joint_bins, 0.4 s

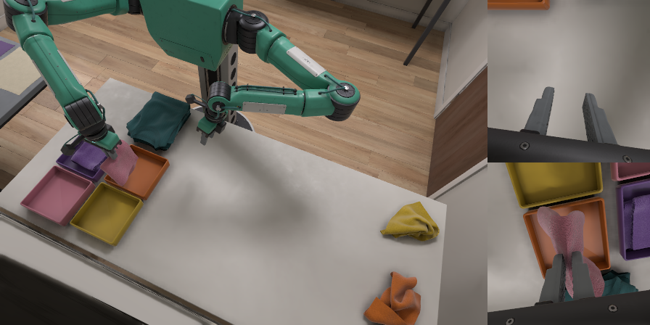R joints 109 12 -113 80 -68 76 -117, 638 -7 217, 0 0 -100, -2 -100 0, 9. L joints 85 68 -85 137 85 -77 -30, 426 234 183, 14 -20 -97, -98 14 -17, 35. Torso joints 609. Base. Camera 938 562 1049, -47 -17 -86, -40 92 4

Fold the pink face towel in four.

115 110 131 78 129 138 101 15 128 128 128 128 128 128 128 80 128 128 128 128
